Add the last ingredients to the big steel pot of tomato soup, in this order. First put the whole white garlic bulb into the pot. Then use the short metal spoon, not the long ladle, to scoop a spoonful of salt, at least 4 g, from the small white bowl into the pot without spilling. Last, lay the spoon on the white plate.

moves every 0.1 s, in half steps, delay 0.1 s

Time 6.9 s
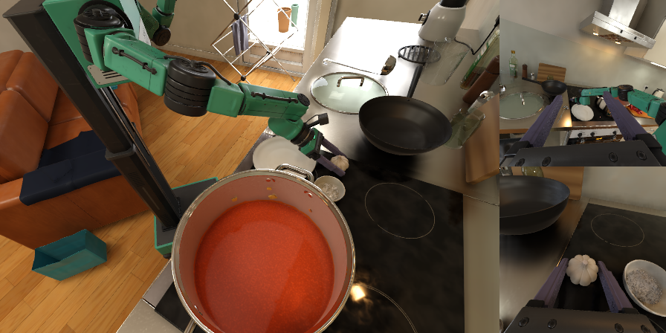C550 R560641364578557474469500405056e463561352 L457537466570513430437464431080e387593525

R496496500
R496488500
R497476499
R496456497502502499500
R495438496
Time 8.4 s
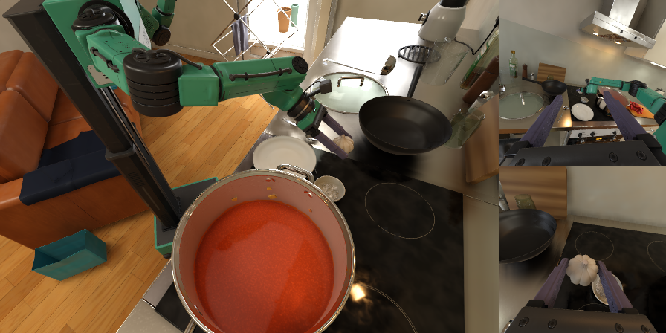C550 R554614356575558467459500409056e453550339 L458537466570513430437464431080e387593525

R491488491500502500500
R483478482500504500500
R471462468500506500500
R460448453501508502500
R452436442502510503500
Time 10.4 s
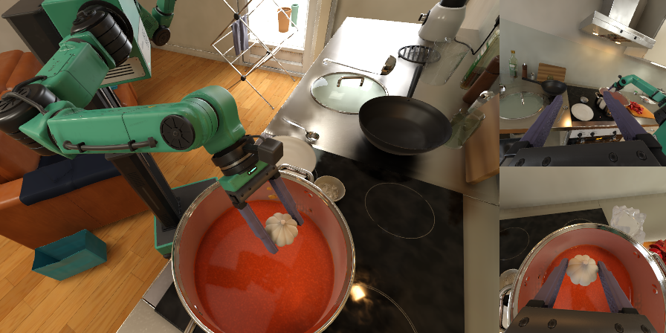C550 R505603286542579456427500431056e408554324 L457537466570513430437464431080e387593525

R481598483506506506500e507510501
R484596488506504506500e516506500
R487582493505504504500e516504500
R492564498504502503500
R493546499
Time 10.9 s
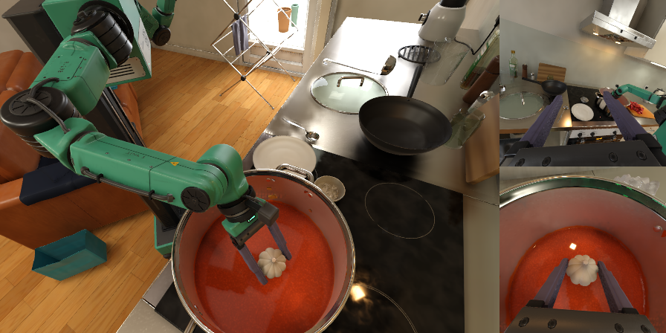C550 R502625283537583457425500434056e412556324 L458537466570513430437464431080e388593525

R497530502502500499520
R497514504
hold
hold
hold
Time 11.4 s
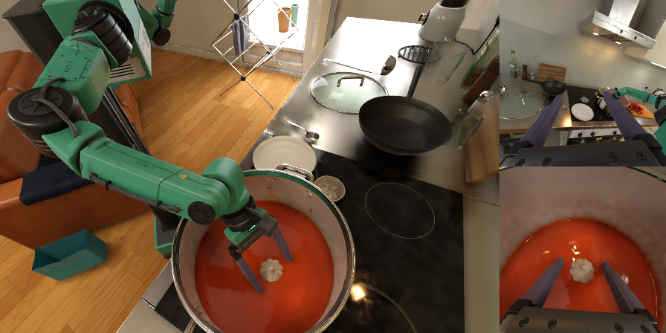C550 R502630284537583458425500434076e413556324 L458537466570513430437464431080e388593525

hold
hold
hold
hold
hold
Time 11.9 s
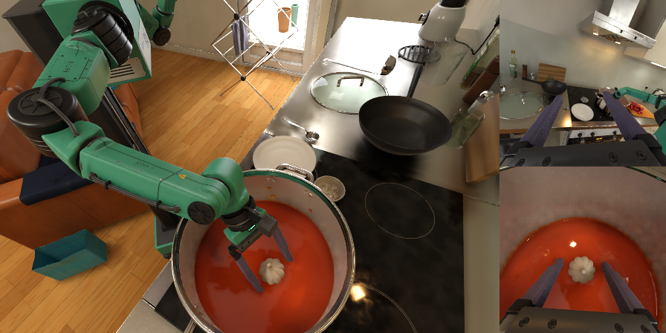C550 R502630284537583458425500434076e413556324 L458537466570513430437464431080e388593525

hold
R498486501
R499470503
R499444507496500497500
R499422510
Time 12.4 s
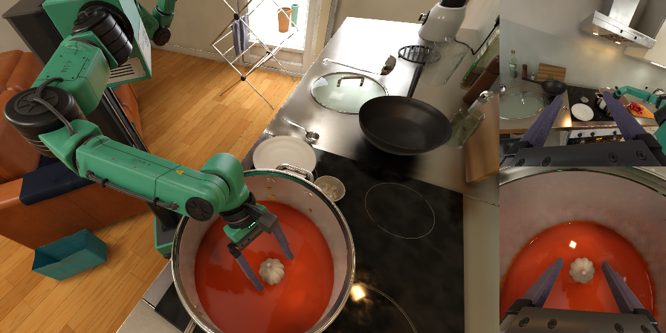C550 R503623284538582457425500434076e411555324 L458537466570513430437464431080e388593525

R499406514495502496500e479498500
R502400520494502497500e482502501
R504404537493502495500
R508416555493502495492
R511434574493504495500
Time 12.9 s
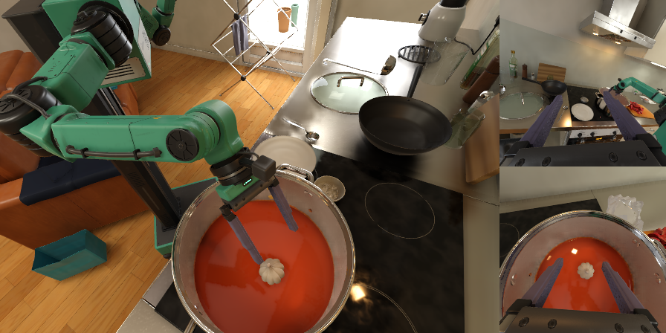C550 R504599292541578452424500435076e407554324 L457537466570513430437464431080e388593525

R513454589493504495486
R513474598493502495500e525500500
R512486601494502494494
R515494601495502496500
R513502602495502496494
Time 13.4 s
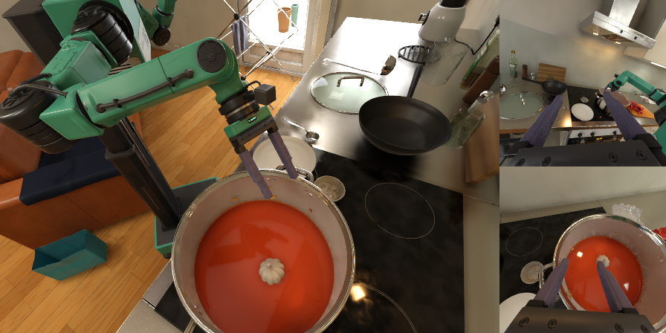C550 R508592318543573447423500437056e415552323 L457537466570513430437464431080e387593525

R513506602495502496500
R514510600495500496497
R516516599495500496500
R515520597495502496500
R515524597495502496500
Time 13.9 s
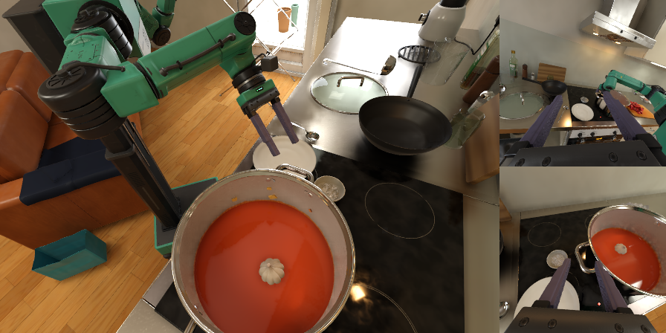C550 R513596348546567442422500438047e435548328 L457537466570513430437464431080e387593525

R517528596495502496496
R517534593496502497500
R516538592496500497500e584498570
R518540591495500496500
R518540591495500496496
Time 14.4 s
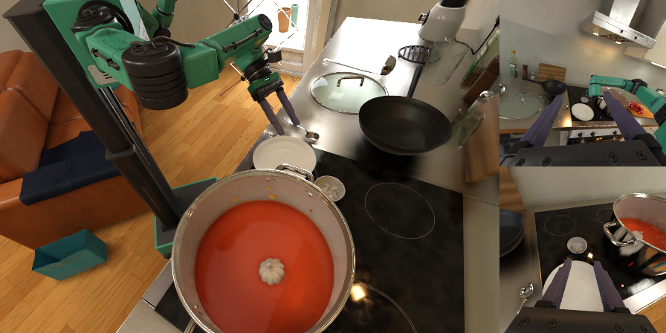C550 R518607373547563438420499439039e459548345 L458537466570513430437464431080e387593525

R518544591498500497500
R517544589498500497500e550518591
R517546589498500497500e545506606
R517544589496500497496
R517542589496500497500e522524609
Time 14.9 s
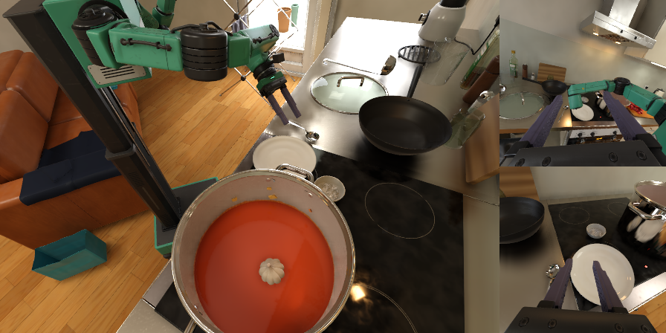C550 R524620397547559434419499441035e472552372 L457537467570513430437464431080e387593525

R517544589498498497500e511524611
R518540582498498497500
R516534571498500497500
R510526551
R506516531
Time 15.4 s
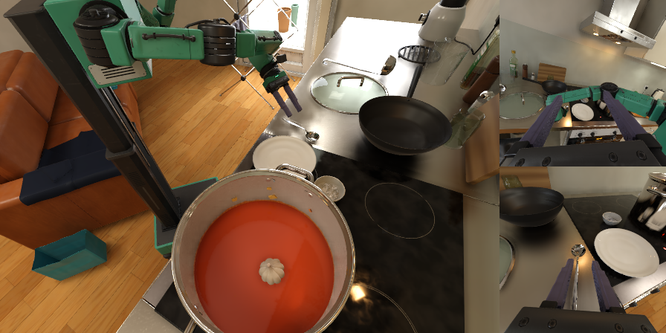C550 R528629415548556432419499442035e472560398 L457537467570513430437463431080e388593525

R502506512502498499500
hold
hold
hold
hold
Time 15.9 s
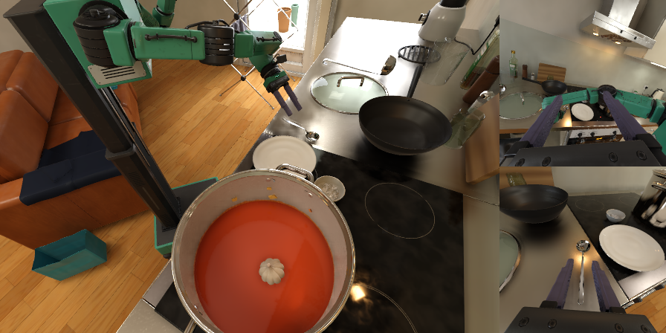C550 R529630417549556433419500441035e471561400 L457537467570513430437464431080e388593525

hold
R498498497
hold
hold
hold
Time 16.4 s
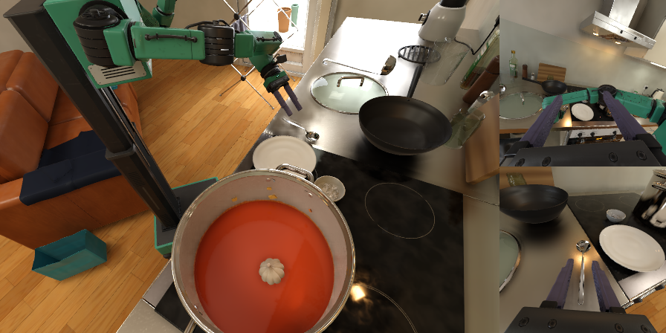C550 R529630417549556433419500441035e471561400 L457537467570513430437464431080e388593525

R499506494
R501518490500500500497
R506532485500498500500
R508542482
R506540483
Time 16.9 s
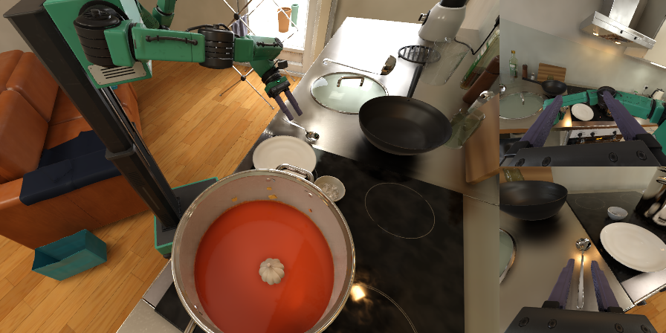C550 R530636414549556433420500440032e470565400 L457537467570513430437463431080e388593525

R504532486
R502524492
R502518495
R500508496
hold
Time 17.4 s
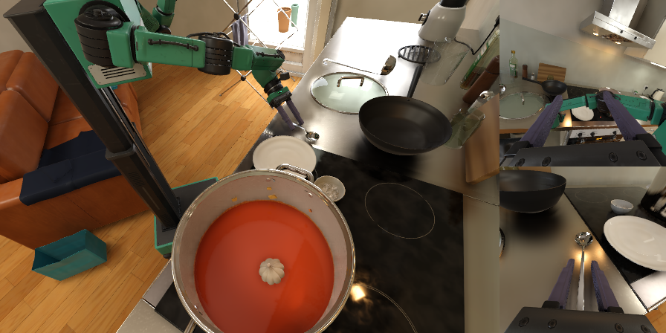C550 R531643412549556433420500440032e469568402 L457537467570513430437464431080e388593525

hold
R499498498500500500468
hold
hold
hold
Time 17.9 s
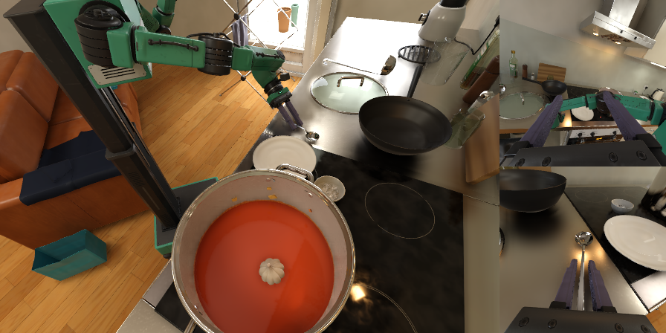C550 R531643412549556433420500440007e469568402 L457537467570513430437463431080e388593525

hold
hold
R496496497
R496488497
R498476497
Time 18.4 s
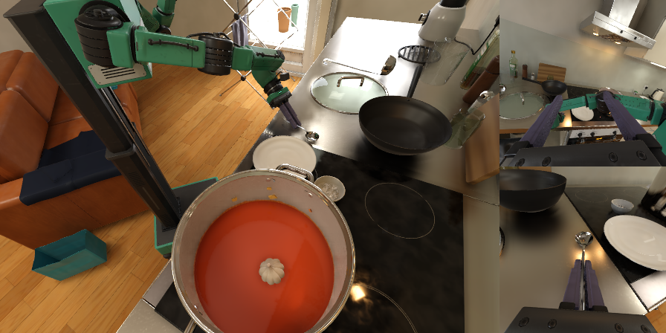C550 R531642412550556434420500440007e469568401 L457537467570513430437463431080e388593525

R499456494
R500438488
R504434477
R504438470
R502454474
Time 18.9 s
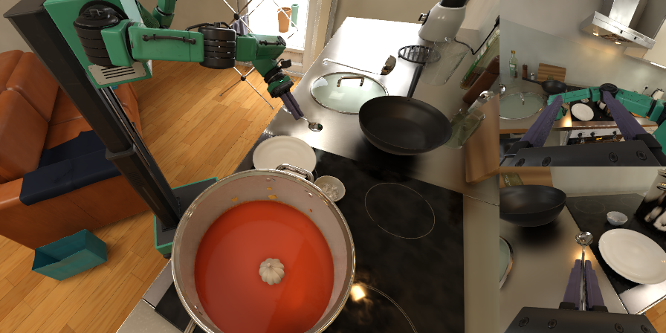C550 R532626408550556434420500440007e473558392 L457537467570513430437464431080e388593525

R501472481
hold
R498496497
hold
hold
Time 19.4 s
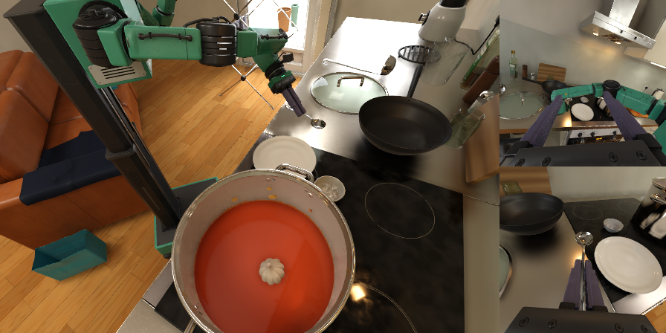C550 R532624406549556433420500440007e473556389 L457537467570513430437463431080e388593525

R498496488497496506500
R496494477492494514500
R494492464488492520500
R495488457487490526500
R494488453485488531500
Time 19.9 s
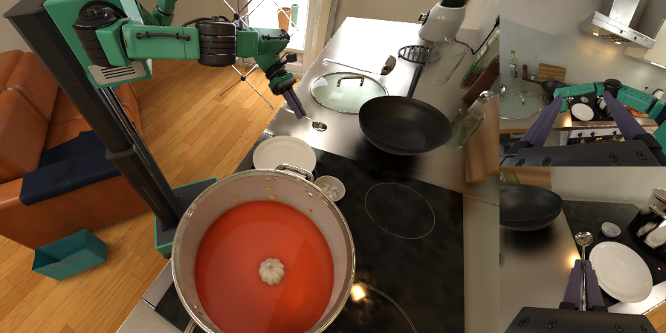C550 R532622400545558432425483436007e474554384 L457537467570513430437464431080e388593525

R493488454483488532500
R493488454484488529500
R493488454484488529500
R493488454484488529500
R493490454484488529500
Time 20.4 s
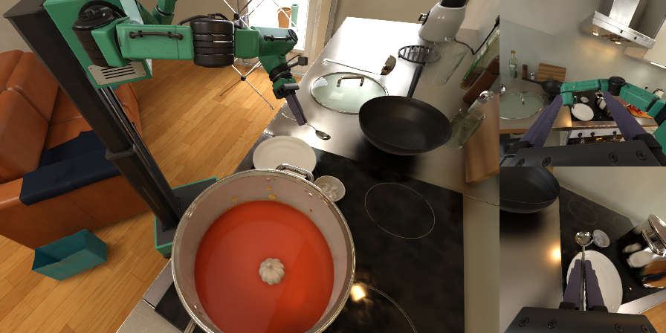C550 R530620387537559428442454433007e473550376 L457537467570513430437464431080e388593525

R493490454484488529500
R493490454484488529500
R493492454482488530500
R494492456482488530500
R494492456484488529500
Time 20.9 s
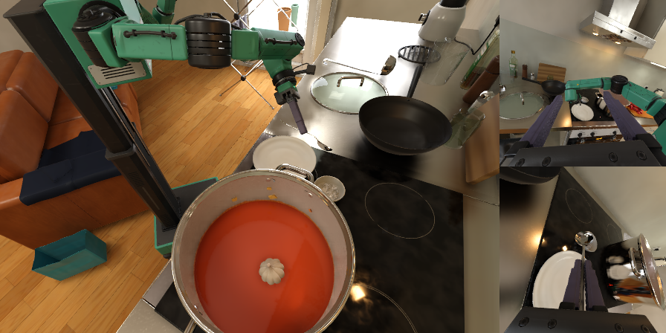C550 R529618375528557423467430436007e472549371 L457537466570513430437464431080e388593525

R494494456484488529500
R494496456484488529500
R493496454484488529500
R494498456484488529500
R494498456484488529500
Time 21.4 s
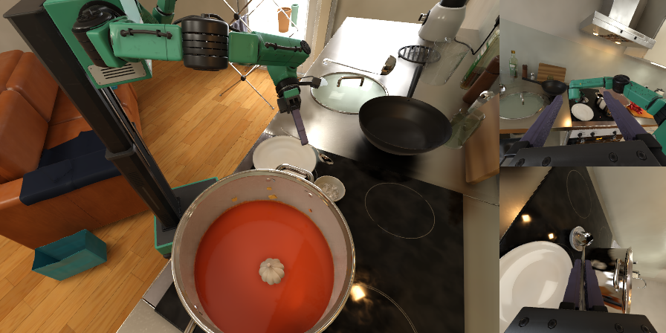C550 R528617361521552417500415447007e471548368 L457537466570513430437464431080e388593525

R494498456484488529500
R494498453484488529500
R494500453484488529500
R494502456486488528500
R494502464488490523500
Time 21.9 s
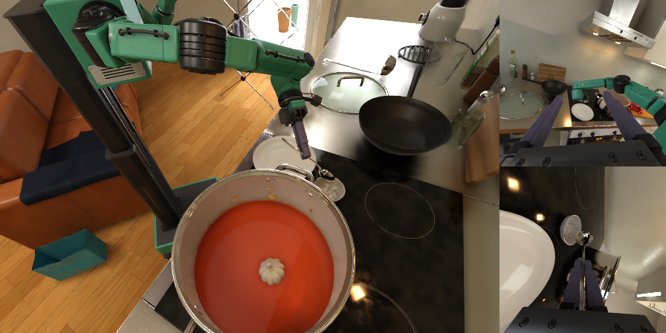C550 R527618349518545413529413461007e470548365 L457537466570513430437464431080e388593525

R497502474491492517500
R498500488496496509500
hold
hold
hold
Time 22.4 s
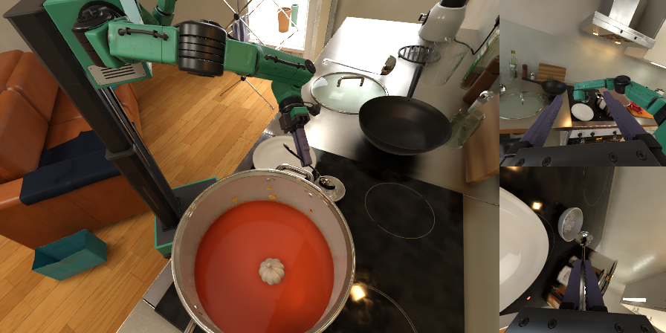C550 R527618347517544412535414464007e470549364 L457537466570513430437464431080e388593525

hold
hold
R496498500
hold
hold
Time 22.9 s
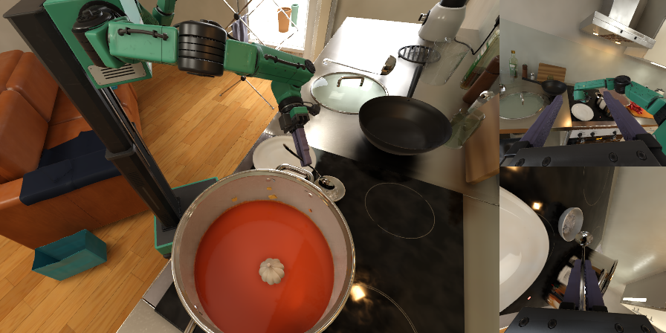C550 R526618347517544412535414464007e470549364 L457537466570513430437464431080e388593525

hold
R496526500
R496550500498500501500
R496544500
R497524504
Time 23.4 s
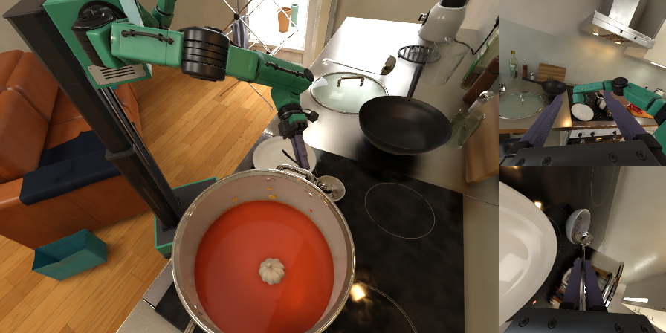C550 R526626347517543411536413465007e471553367 L458537466570513430437464431080e388593525

R500510509
R504502516
R509500520
R514500522
R519500522
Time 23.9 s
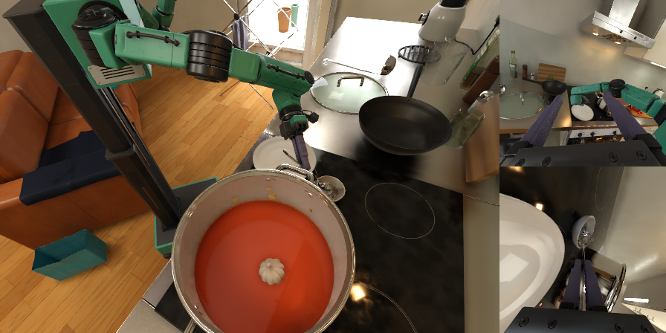C550 R529627351517543411535413465007e472556372 L457537466570513430437464431080e388593525

R519498522
R520498516
R517494511
R505488502
R495482491
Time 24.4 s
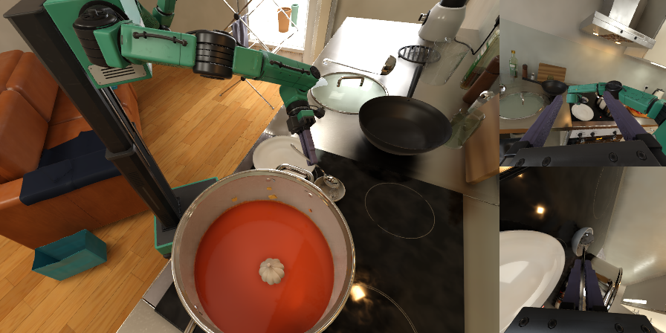C550 R533626355517543412536414464007e473557377 L458537467570513430437463431080e388593525

R485484476
R481488465
R480496456
R483506457
R487512473
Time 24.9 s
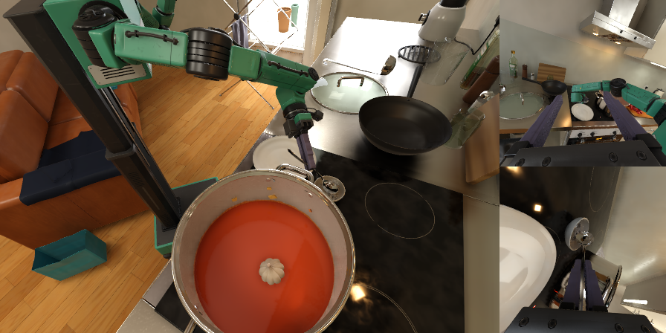C550 R529625346517543412535414464007e471554368 L457537466570513430437464431080e388593525

R496514493
R506508506
R512502514
R514500517
R512500518502498499500
